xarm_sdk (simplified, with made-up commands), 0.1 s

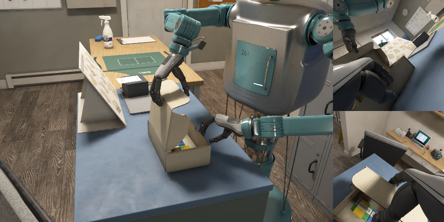R 566 55 1060, -13 25 -96, 95 -24 -19, 80, tips 15 0 124, 22 95 125, 4 95 126. L 449 107 900, 33 -51 -79, -44 66 -61, 23, tips 15 -28 125, 21 -66 126, 4 -65 125. Base. Camera 1042 739 1430, -49 -75 -45, -83 55 0
right.set_servo_cartesian([565.6, 54.6, 1059.5, -168.6, -12.0, 73.3])
right.set_gripper_position(706)
right.move_thumb(15.4, 0.1, 124.5)
right.move_index(21.6, 94.6, 125.3)
right.move_middle(4.3, 95.0, 125.5)
left.set_servo_cartesian([448.6, 107.2, 899.5, -142.5, -0.2, -146.6])
left.set_gripper_position(202)
left.move_thumb(14.7, -27.9, 124.6)
left.move_index(20.8, -66.0, 125.7)
left.move_middle(4.2, -65.4, 124.9)
base.move(0.0, 0.0, 0.0)

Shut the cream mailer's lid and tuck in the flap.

right.set_servo_cartesian([551.7, 65.4, 1042.8, -165.0, -11.9, 73.6])
right.move_thumb(16.1, -0.7, 123.7)
right.move_index(21.5, 94.5, 125.3)
right.move_middle(4.4, 94.4, 125.6)
left.set_servo_cartesian([448.6, 107.3, 899.5, -142.5, -0.2, -146.6])
left.set_gripper_position(205)
left.move_thumb(14.7, -27.5, 124.6)
left.move_index(20.8, -66.2, 125.7)
left.move_middle(4.1, -65.6, 124.9)
